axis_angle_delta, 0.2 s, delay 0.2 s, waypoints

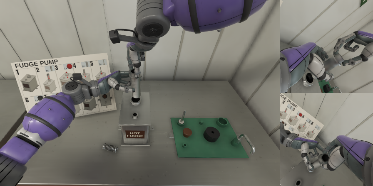R 513 -32 1150, -1 0 -100, 99 17 -1, 26, tips 15 25 124, 24 66 126, 6 66 125, -10 43 56. L 516 -30 1092, -40 -92 -3, -92 40 -2, 56, tips 15 -11 124, 24 -82 125, 6 -82 125, -10 -40 66. Base. Head -6 43. Camera 114 -9 1417, 73 -7 -68, -10 -100 0

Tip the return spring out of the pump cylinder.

right position: 0.0 0.0 0.2; gripper: 1.2; thumb: 0.2 2.2 -0.7; index: -0.2 -1.2 -0.3; middle: 0.0 -0.9 -0.4; ring: 0.0 -0.1 0.0
left position: 1.2 6.3 0.4; rotation: 0.96 -0.17 0.23 0.9; gripper: 5.6; thumb: 0.0 0.0 0.0; index: 0.0 0.0 0.0; middle: 0.0 0.0 0.0; ring: 0.0 0.0 0.0
base: -0.1 0.0 0.0
head: 0.0 0.2
